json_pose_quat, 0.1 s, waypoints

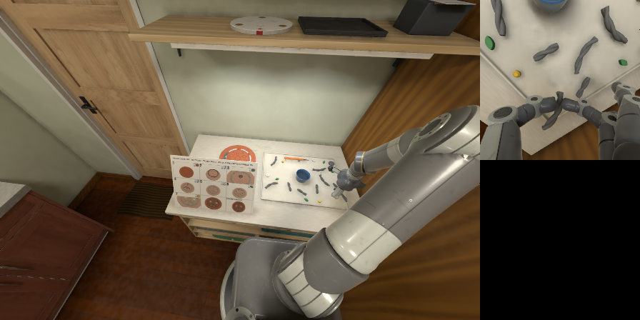R 487 -320 927, 10 -8 -99, 78 -62 13, 7, tips 0 -17 158, 30 101 173, 0 13 160, -30 106 171. Base. Camera 15 164 1703, 63 6 -77, 10 -100 0
{"arm": {"position": [0.487, -0.320, 0.927], "rotation": [0.056, 0.898, 0.434, 0.029], "gripper": 0.007, "thumb": [0.000, -0.017, 0.158], "index": [0.030, 0.101, 0.173], "middle": [0.000, 0.013, 0.160], "ring": [-0.030, 0.106, 0.171]}, "base": [0.000, 0.000, 0.000]}

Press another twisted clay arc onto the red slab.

{"arm": {"position": [0.497, -0.299, 0.932], "rotation": [0.056, 0.904, 0.423, 0.024], "gripper": 0.000, "thumb": [0.000, -0.014, 0.156], "middle": [0.000, 0.007, 0.158], "ring": [-0.030, 0.104, 0.172]}}
